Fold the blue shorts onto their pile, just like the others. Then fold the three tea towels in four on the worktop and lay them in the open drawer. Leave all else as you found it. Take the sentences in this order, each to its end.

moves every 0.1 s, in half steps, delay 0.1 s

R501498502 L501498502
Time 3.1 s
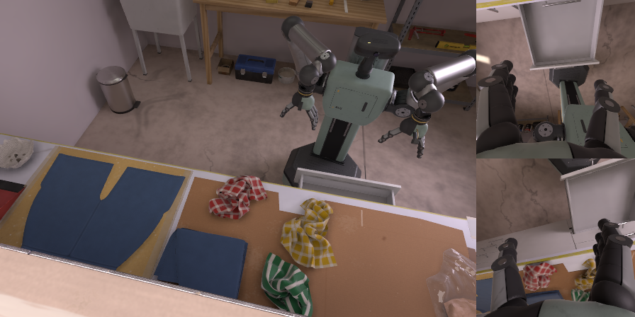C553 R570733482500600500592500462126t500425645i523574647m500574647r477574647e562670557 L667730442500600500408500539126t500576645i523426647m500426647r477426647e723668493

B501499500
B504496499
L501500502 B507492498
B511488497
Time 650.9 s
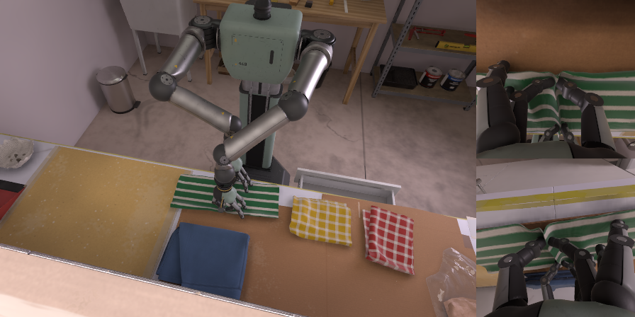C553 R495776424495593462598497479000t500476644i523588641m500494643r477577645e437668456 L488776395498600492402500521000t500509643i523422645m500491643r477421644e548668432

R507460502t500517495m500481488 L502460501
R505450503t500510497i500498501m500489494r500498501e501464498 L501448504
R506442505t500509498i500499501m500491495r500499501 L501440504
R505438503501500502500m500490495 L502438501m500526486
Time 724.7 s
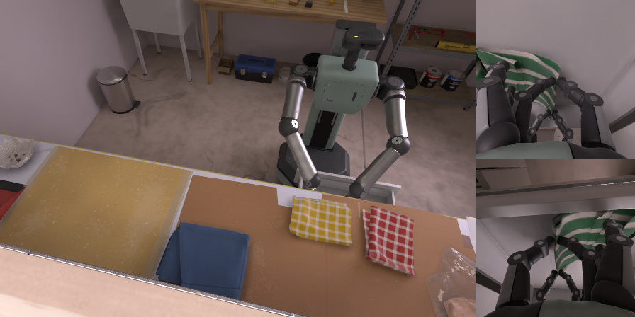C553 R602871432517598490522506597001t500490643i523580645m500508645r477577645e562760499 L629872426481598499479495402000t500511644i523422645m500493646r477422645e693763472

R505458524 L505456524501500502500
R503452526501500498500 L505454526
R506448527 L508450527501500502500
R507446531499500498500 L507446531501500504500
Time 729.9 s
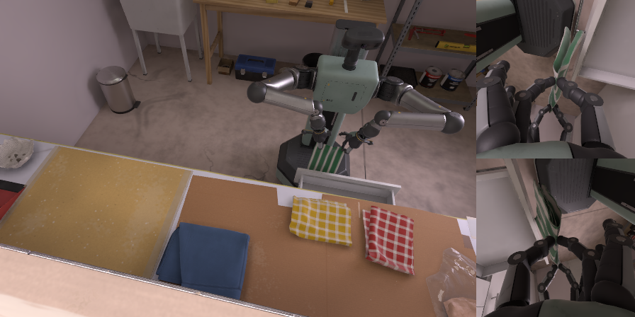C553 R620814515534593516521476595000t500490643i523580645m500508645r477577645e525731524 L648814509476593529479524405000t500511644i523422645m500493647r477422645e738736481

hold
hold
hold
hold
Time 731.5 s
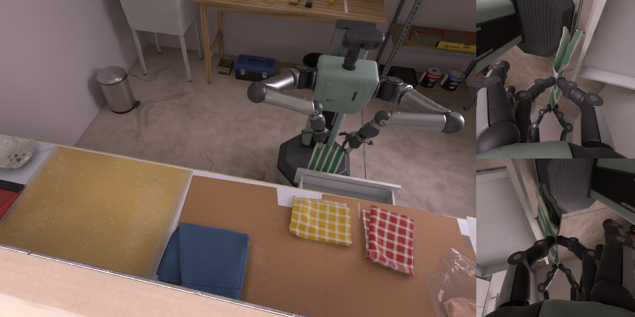C553 R620814515534593516521476595000t500490643i523580645m500508645r477577645e525731524 L648814509476593529479524405000t500511644i523422645m500493647r477422645e738736481

hold
hold
hold
hold
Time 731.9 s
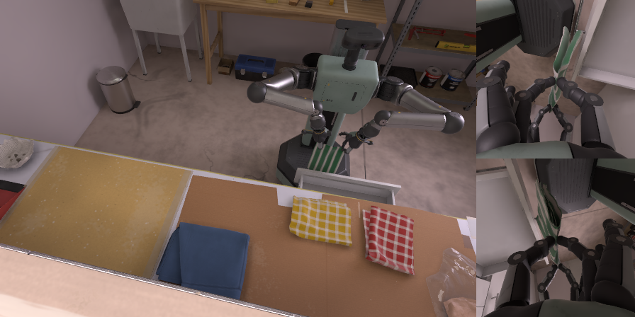C553 R620814515534593516521476595000t500490643i523580645m500508645r477577645e525731524 L648814509476593529479524405000t500511644i523422645m500493647r477422645e738736481

hold
hold
hold
hold
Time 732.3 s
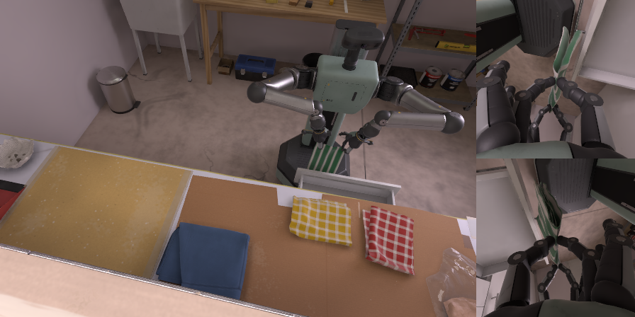C553 R620814515534593516521476595000t500490643i523580645m500508645r477577645e525731524 L648814509476593529479524405000t500511644i523422645m500493647r477422645e738736481

R498500494 L498500494
R495502485 L495502485
R495504476499500502500 L495504476498500499500
R493506471 L493506471
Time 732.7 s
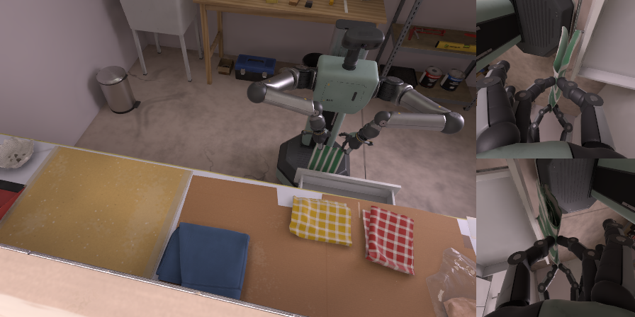C553 R619814513534593516521476595000t500490643i523580645m500508645r477577645e525731524 L647814507476593529479524405000t500511644i523422645m500493647r477422645e738737480

R491510463497500503500 L491508463496500499500
R489512455495500504500 L491512457496500499500e488496495
R489514449495500504500 L489516449494500500500
R488518443494500502500e513500488 L488518443494500500500
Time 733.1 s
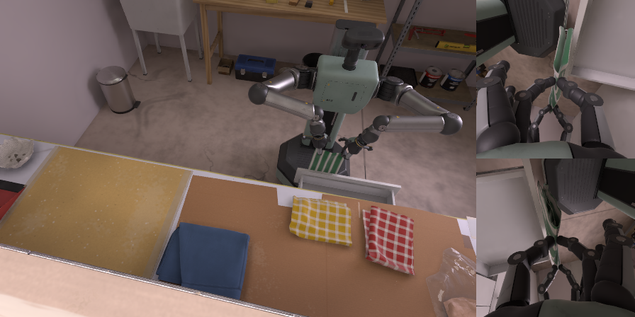C553 R617817505532594514521479595000t500490643i523580645m500508645r477577645e527731522 L646817499477594527479522405000t500511644i523422645m500493647r477422645e736736479

R486522439492500502500 L486520439492500500500
R486522437491500505500 L486522437490500501500
R486526439491500505500 L486526439491500498500
R487528441491500505500 L487528441491500498500
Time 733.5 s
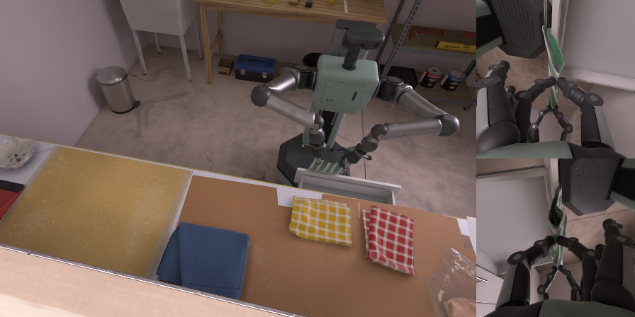C553 R614822489529595509522484596000t500490643i523580645m500508645r477577645e531733518 L642822483477595521479516404000t500511644i523422645m500493647r477422645e730738477

R487534441491500505500 L487534441489500499500
R488538445491500505500 L488538445489500499500
R489540447492500507500 L487540448489500499500
R489542447492500507500 L489542447489500499500
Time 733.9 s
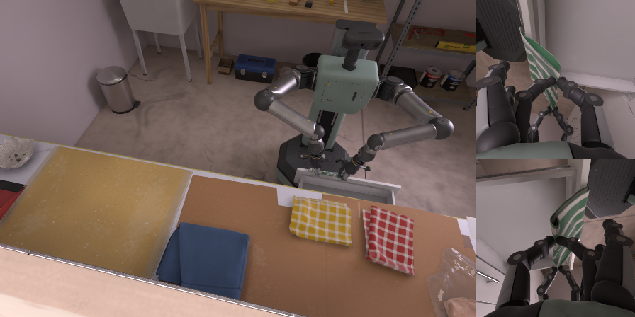C553 R612829478526596504522490597000t500490643i523580645m500508645r477577645e534735514 L639829472478596516478511403000t500511644i523422645m500493647r477422645e726740475

R489542447491500505500e523516481 L489542447489500499500e470514490
R487542450490500503500e522516483 L489542449490500501500e472514491
R487544450488500503500 L489542449488500501500
R490544451489500505500 L490544451488500501500
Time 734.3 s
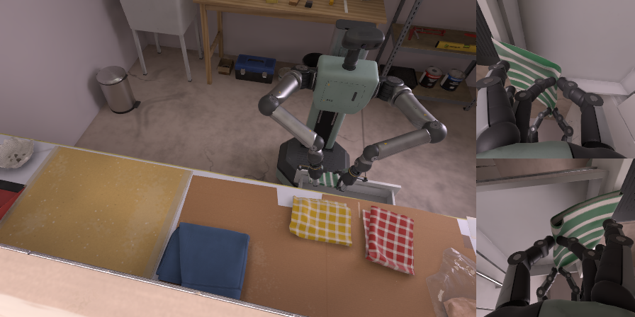C553 R609839466523597499522496598000t500490643i523580645m500508645r477577645e539739510 L637839460479597509478504403000t500511644i523422645m500493646r477422645e720744473

R490544451489500505500 L490546451490500501500
R487544450488500503500 L489544449489500499500
R489544449490500503500 L487542450487498500500
R487544450491500505500 L487544450488498501500
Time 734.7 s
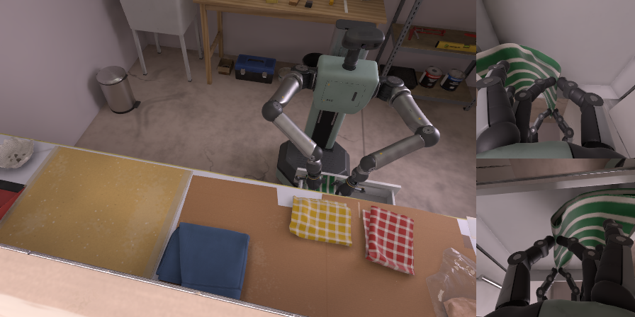C553 R606849454520598491521504598000t500490643i523580645m500508645r477577645e543745507 L634849448479598501478497403000t500511644i523422645m500493646r477422645e714749472

R489542449489500505500 L489542449488500501500
R489542449487502504500 L489542449488500501500
R489540447488502503500 L489540447488500501500
R487540448489500505500 L489540447488500501500
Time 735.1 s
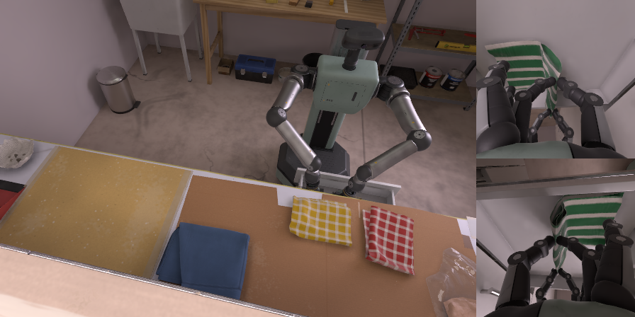C553 R603860441516597483522513597000t500490643i523580645m500508645r477577645e550753503 L631860435478597492478487403000t500511644i523422645m500493646r477422645e706757471

R489536447489500505500 L489536447487500500500
R490534451488500503500 L490534451487498500500
R489530455488500503500 L490530453488498501500
R490524459490500503500 L490524459490500501500
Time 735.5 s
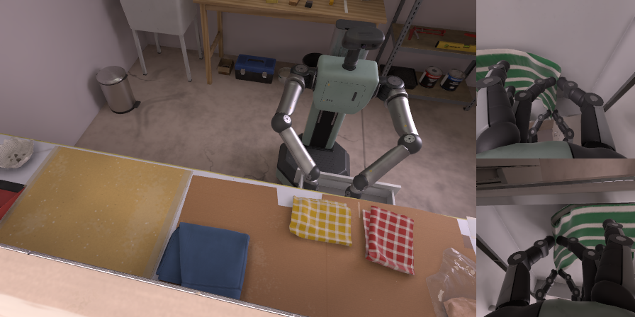C553 R601868430514596477521520596000t500490643i523580645m500508645r477577645e556759501 L629868424478596485479480404000t500511644i523422645m500493646r477422645e700762471

R494518464492502502500m500470482 L492518465494500500500
R493514471 L493514471496500501500
R496510478496500501500 L496510478496500501500
R495506485 L498506486
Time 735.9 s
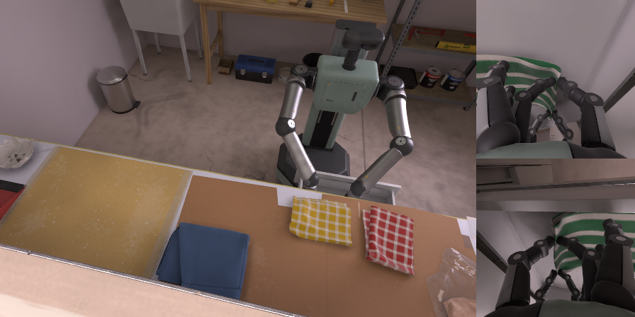C553 R599873422512595472522525594000t500490643i523580645m500508645r477577645e561764499 L627873416477595481479476405000t500511644i523422645m500493646r477422645e694766472

R498502492 L498500492
hold
hold
hold
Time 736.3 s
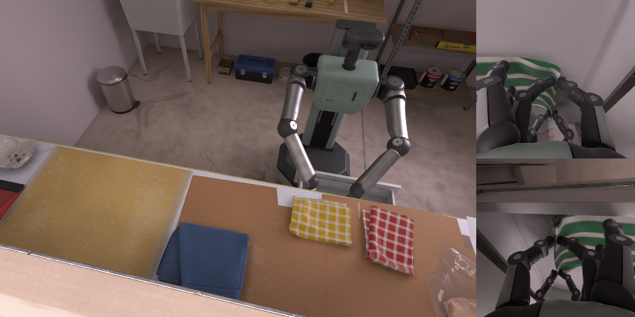C553 R599874419512595471521526594000t500490644i523580645m500508645r477577645e563765499 L626874413477595480479475406000t500511644i523422645m500493646r477422645e692767473

hold
R500502500 L500502500
R499506498 L499506498
R499508496 L499508498
R499508496 L499508496
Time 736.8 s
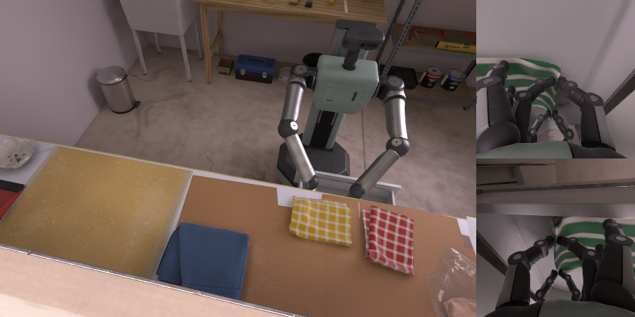C553 R599875419512595471521526594000t500490644i523580645m500508645r477577645e564766499 L626875413477595479479475406000t500511644i523422645m500493646r477422645e691768473

R499508498 L499510496
R499508498 L501508498
L502502499
L500498500
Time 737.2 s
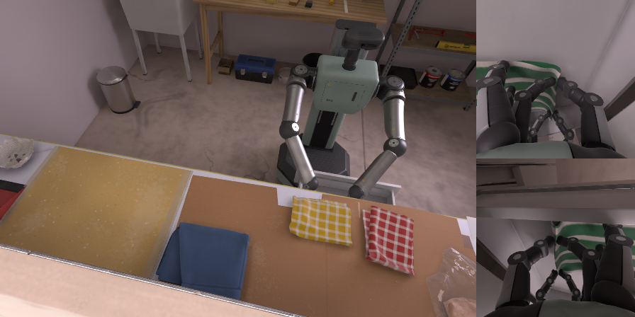C553 R598877418512595471521526594000t500490644i523580645m500508645r477577645e566768499 L626877412477595480479475406000t500511644i523422645m500493646r477422645e689770474

hold
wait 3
Rt500517491i500502499m500473485r500503499 Lt500480489i500498499m500530480r500498499
Rt500506496i500511494m500487493r500512494 Lt500492495i500489494m500514491r500489494
Rt500493500i500514492m500505500r500518490 Lt500505500i500482489m500494499r500486492
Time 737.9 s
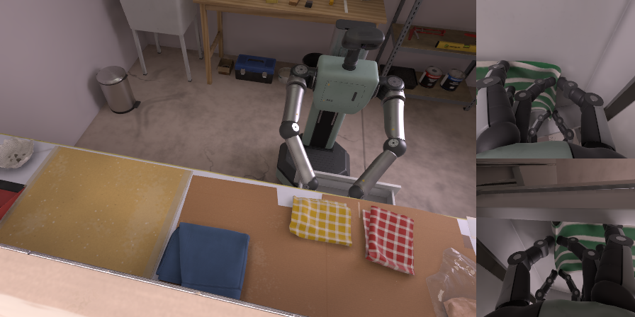C553 R598877418512595471521526594001t500490644i523583643m500508645r477581644e566768499 L626877412477595479479475406000t500511644i523419644m500493646r477419644e689770474

Rt500489501i500518487m500512502r500520487 Lt500511501i500482489m500487501r500482489
Rt500488502i500513490m500514503r500515489 Lt500512501i500487491m500485501r500484489
Rt500492501m500510502r500507494 Lt500509501i500492494m500489501
Rt500496501i500507494m500503501r500504497 Lt500504500i500495496m500496500
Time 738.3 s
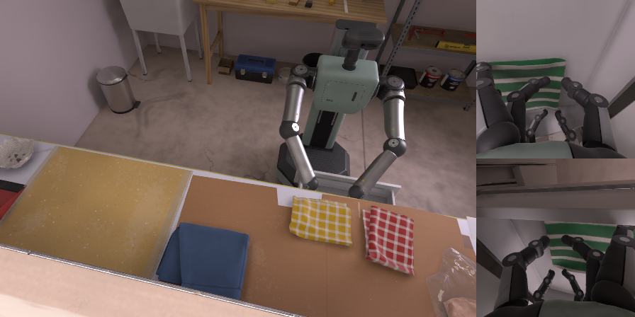C553 R598877418512595471521526594021t500480645i523598633m500519647r477600631e566768499 L626877412477595479479475406021t500520645i523402633m500482646r477401632e689770474

Rt500499500i500503497 Lt500501500r500498498
Rm500499500 Li500498498
Ri500501499
Ri500501499
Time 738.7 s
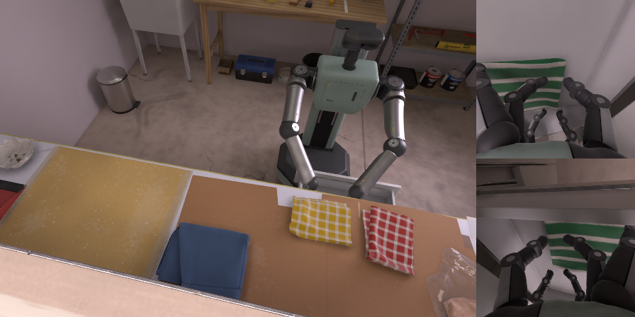C553 R598877418512595471521526594025t500478645i523602630m500520647r477602629e566768499 L626877411477595479479475406025t500522645i523398629m500479646r477398630e689770474

hold
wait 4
R501488504 L501488504498500501500
R502476506498500501500 L502476506
R503464510e485470500 L503464510498500501500
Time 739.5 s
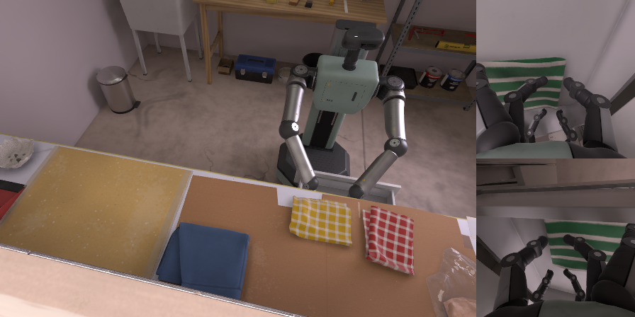C553 R598875418512595470521527594024t500478645i523603629m500520647r477603629e564766499 L626875412477595479479474406025t500522645i523397629m500479646r477398629e691769473

R503456516498500501500 L503456518498500501500e522468489
R505450524500500500500 L507450523500500500500e527460492
R507450531504500499500 L507448531504500499500
R506450536504500499500 L509450537
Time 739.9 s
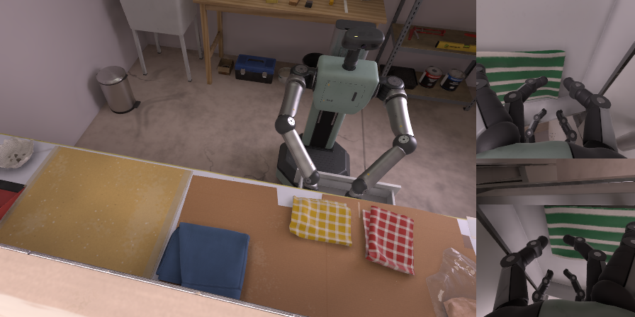C553 R599865423512595471521527594024t500478645i523603629m500520647r477603629e558757500 L627864417477595479479474406025t500522645i523397629m500479646r477397629e698760471

R510450541504500499500 L508452541504500499500
R510450541506500498500 L507450540506500500500
R507450538508500498500 L509448537508500500500
R507452538508500498500 L511452536508500498500
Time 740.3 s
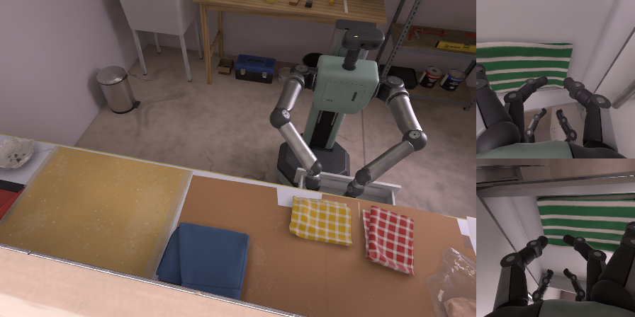C553 R601854431513596474522523595024t500478645i523603629m500520647r477603629e551749502 L629854425478596482479478405025t500522645i523397629m500479646r477397629e705753471

R507450540508498498500 L509452537506500500500
R507450538506498498500 L509452539506500500500
R507452538506500498500 L511452538508500500500
R504456536508500498500 L510456535508502500500
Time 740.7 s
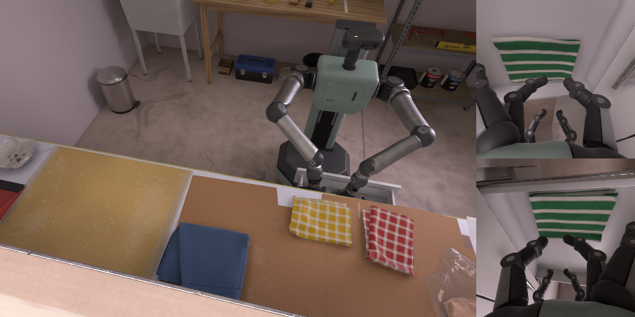C553 R603843439514597479521518596024t500478645i523603629m500520647r477603629e546742505 L631843433478597487479482404025t500522645i523397629m500479646r477397629e711746472

R503462532507500496500 L509460531506502498500
R503470526 L507468525504500499500
R503478518502500499500e497482505 L506480519504500499500
R501488510 L503490510e498492501
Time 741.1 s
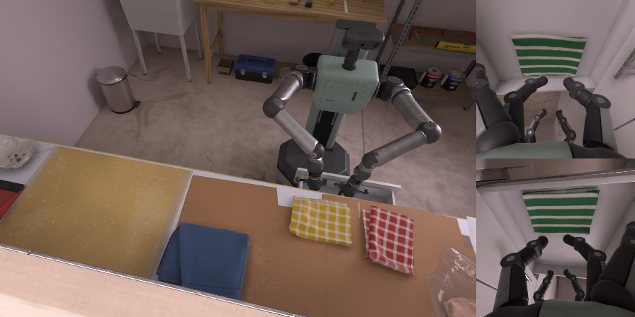C553 R603837445516597481522515596024t500478645i523603629m500520647r477603629e544739507 L633837438478597490478485403025t500522645i523397629m500479646r477397629e714743472

R501496504 Le494494500
hold
hold
hold
R501494502 L501494502
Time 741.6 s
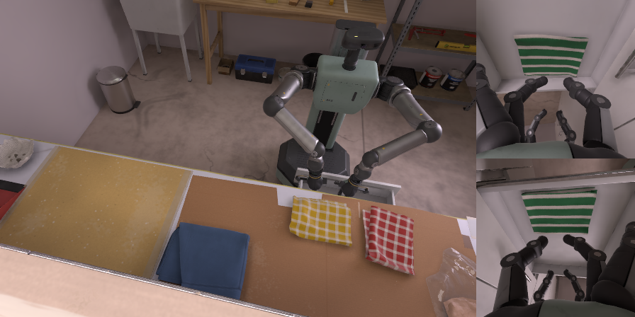C553 R603837445516597482522514597024t500478645i523603629m500520647r477603629e544737507 L633837439479597491478486403025t500522645i523397629m500479646r477397629e714742472

R501488502e503494497 L501488502e498492501
R500480500e503484497 L501480502e498482499
R500472500e503476497 L501474502e498476499
R501466502e503470497 L501468502e498470499
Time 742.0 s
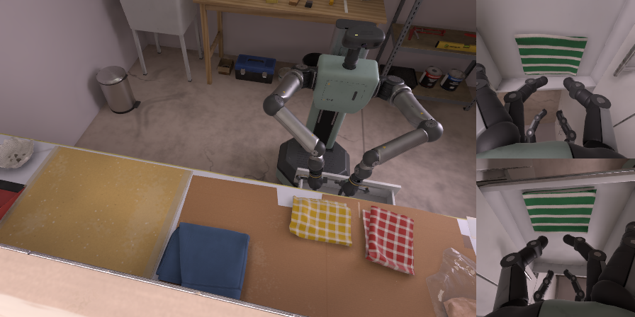C553 R603834445516597482522514597024t500478645i523603629m500520647r477603629e544735507 L633834439479597491478486403025t500522645i523397629m500479646r477397629e714739472

R501460502e503464497 L501460502e498464499
R501454502e503458497 L501452502e498456499
R501448502e504454499 L501448502e498452501
R501444502e502454499 L500444500e498454501
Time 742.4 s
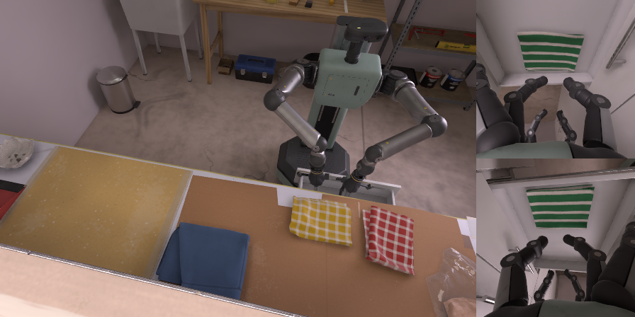C553 R603826445516597482522514597024t500478645i523603629m500520647r477603629e544726507 L633826439478597491478486403025t500522645i523397629m500479646r477397629e714731472

R499448502e502458499 L501448502e498456501
R499456502e502462499 L501456502e498460501
R501466502e503468497 L501466502e498468499
R501460502e503464497 L499460502e498464499
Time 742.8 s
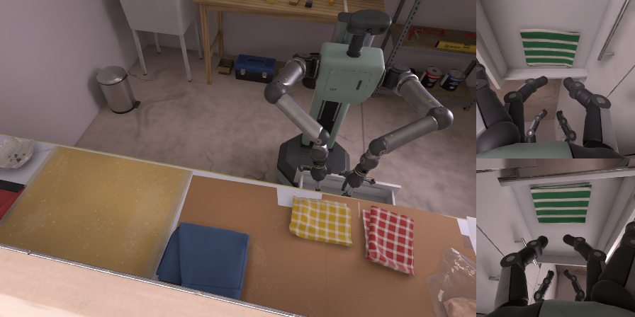C553 R603814445516597482522515597024t500478645i523603629m500520647r477603629e544714508 L633814439478597491478486403025t500522645i523397629m500479646r477397629e714719473

R501454502e503460497 L500454500e498460499
R501454502e503460497 L501454502e498458499
R501456502e503460497 L501456502e498458499
R501454502e503458497 L501454502e496458499
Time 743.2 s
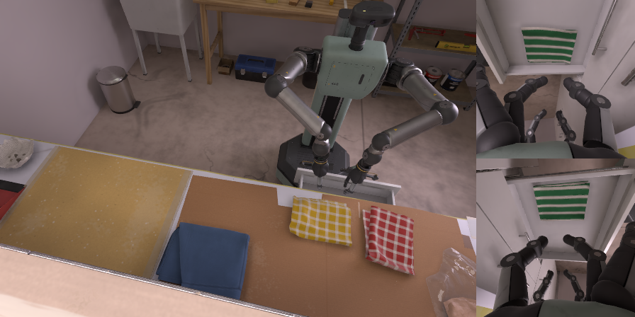C553 R603806445516597482522514597024t500478645i523603629m500520647r477603629e543707508 L633806439478597491478486403025t500522645i523397629m500479646r477397629e714712473

R501454502e503458497 L501454502e498458499
R501452502e503456497 L501452502e498456499
R501452502e503456497 L501452502e498456499
R501456502e503460497 L499456502e496458499
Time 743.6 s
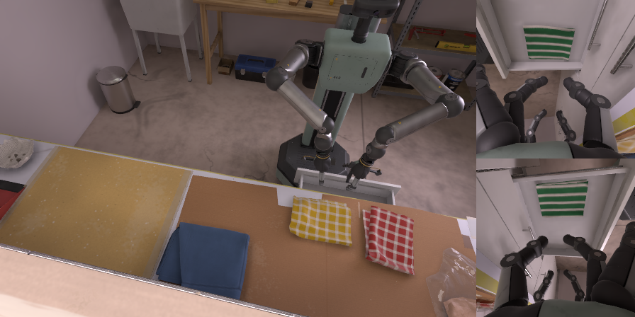C553 R604796445516597482522514597024t500478645i523603629m500520647r477603629e543697508 L633796439478597491478486403025t500522645i523397629m500479646r477397629e714702473

R501456502e503460497 L499458502e496460499
R498454501e503458497 L501454502e498458499
R499454502e503458497 L501454502e498458501
R501454502e503458497 L501454502e498458501
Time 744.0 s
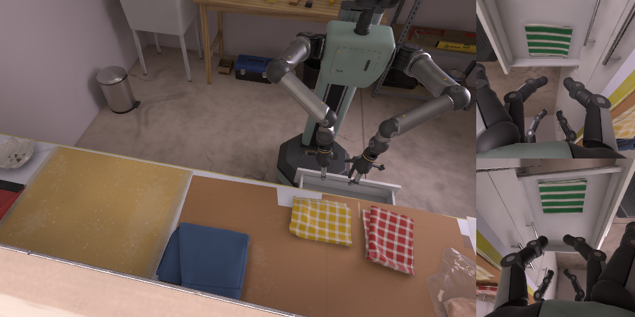C553 R603786445516597482522514597024t500478645i523603629m500520647r477603629e544687508 L633786439479597491478486403025t500522645i523397629m500479646r477397629e714692473

R501454502e503458497 L501454502e498458499
R501456502e503460497 L501456502e498458499
R501454502e503460497 L501454502e498456499
R501452502e503458497 L501452502e498456499
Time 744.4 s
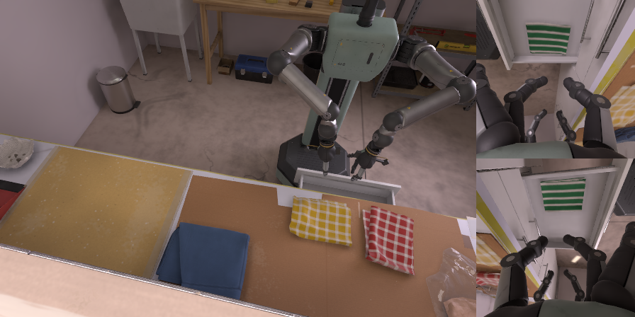C553 R603775445516597482522514597024t500478645i523603629m500520647r477603629e543675508 L633775439478597491478486403025t500522645i523397629m500479646r477397629e714680473

R501452502e503456497 L501452502e498456499
R501456502e503458497 L501456504e496458499
R501454502e503458497 L501454502e496458499
R499454502e503460497 L499454502e496458499
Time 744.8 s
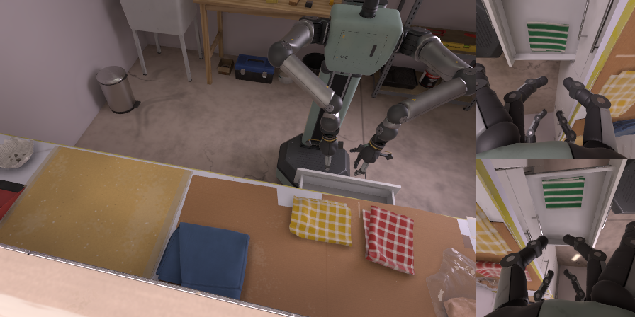C553 R604765445516597482522515597024t500478645i523603629m500520647r477603629e544665508 L633765439479597491478486403025t500522645i523397629m500479646r477397629e714670473

R499454502e503458497 L499454502e496458499
R501458504e505460496 L501458502e498460499
R501462504e505464496 L501462502e496462499
R501470502e505470496 L501470502e496468499
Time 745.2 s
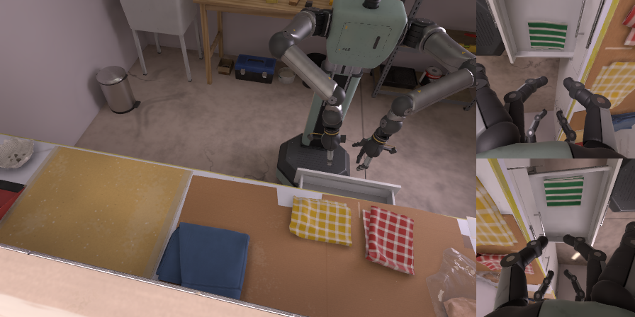C553 R603756445516597482522514597024t500478645i523603629m500520647r477603629e544656508 L633756439478597491478486403025t500522645i523397629m500479646r477397629e714660473

R501478502e505480496 L501476502e498478499
R501484502e503488497 L501484502e498488499
Le498498499
hold
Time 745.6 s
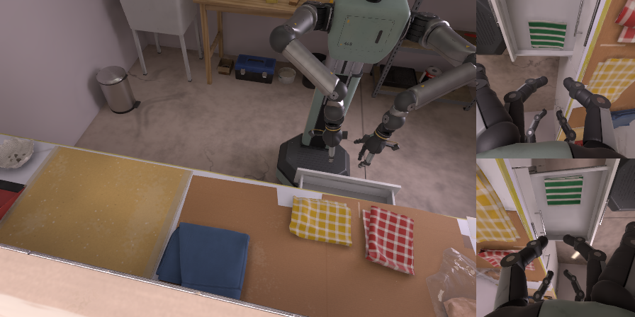C553 R604752445516597482522514597024t500478645i523603629m500520647r477603629e544652507 L633752439478597491478486403025t500522645i523397629m500479646r477397629e714657472

hold
hold
hold
B503502500
B508505500
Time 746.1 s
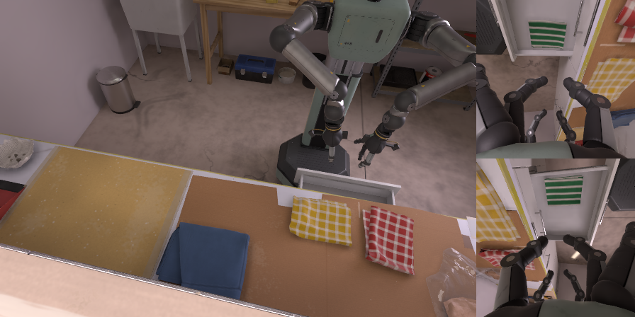C553 R604752445516597482522514597024t500478645i523603629m500520647r477603629e544652507 L633752439478597491478486403025t500522645i523397629m500479646r477397629e714657472

B516509500
B523513499
B530518499
B535521499
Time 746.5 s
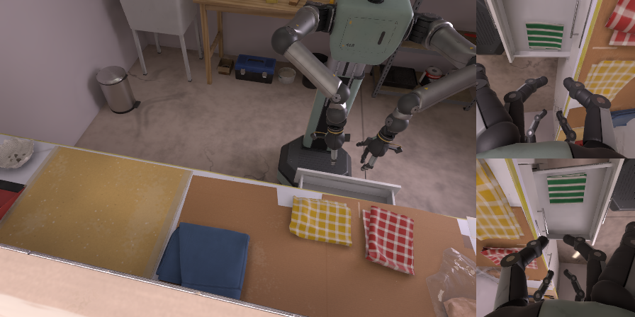C553 R606752437516597482522515596024t500478645i523603629m500520647r477603629e547652497 L635752430479597491478486403025t500522645i523397629m500479646r477397629e717657462

B540524499
L503496503 B544526499
B546527499
B549529499
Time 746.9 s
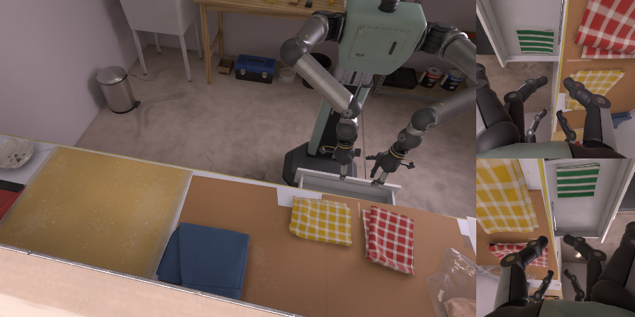C553 R612752420516597482522514596024t500478645i523603629m500520647r477603629e552652482 L641752413479597491478486403025t500522645i523397629m500479646r477397629e722657446

B550530499
B550529499
B549529499
B547528499
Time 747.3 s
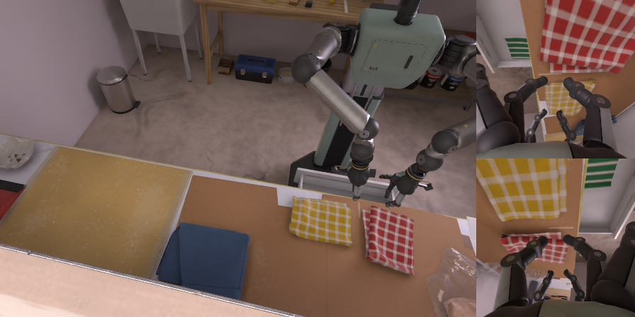C553 R619752395515597482522514596024t500478645i523603629m500520647r477603629e560652458 L649752389478597491477486404025t500522645i523397629m500479646r477397629e730657422

B544526499
B541524499
B536521499
B530518500
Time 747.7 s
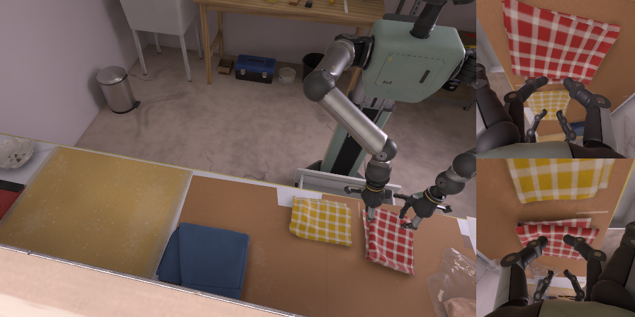C553 R626752374515597482523514596024t500478645i523603629m500520647r477603629e567652437 L656752367478597491477486404025t500522645i523397629m500479646r477397629e737657400

B524515500
B518511499
B511506499
hold
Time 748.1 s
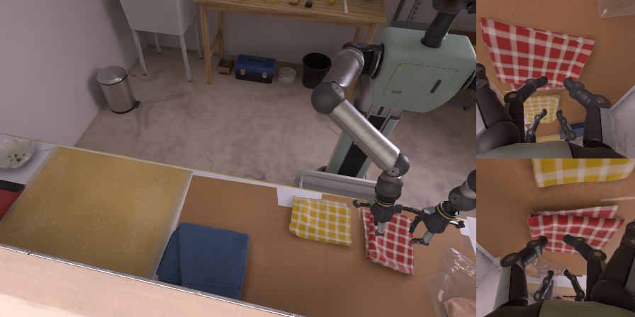C553 R630752361515597482523514596024t500478645i523603629m500520647r477603629e571652425 L660752355478597491477486404025t500522645i523397629m500479646r477397629e741657388

hold
hold
hold
hold
